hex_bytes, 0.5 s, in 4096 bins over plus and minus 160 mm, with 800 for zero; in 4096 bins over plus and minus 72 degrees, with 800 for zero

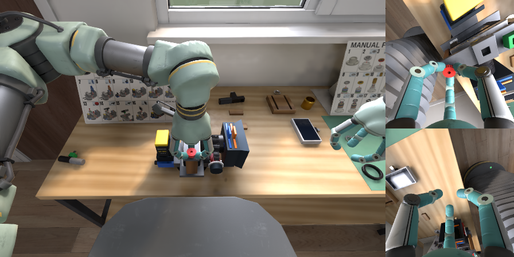R 400 378 260, 0 100 0, -76 0 -65, 33, tips 0 -25 147, 22 12 147, -21 12 146. L -4 396 263, -1 100 1, -1 -1 100, 19, tips 0 16 146, 16 -9 146, -16 -9 146. Base. Head -1 49. Camera 567, 0 76 66, 100 0 0

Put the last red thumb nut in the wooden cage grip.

800800800800800800C468008008008008008008008008007FE7F78007FF7F8D94F7580080080081080A7FB800800800800800800800800
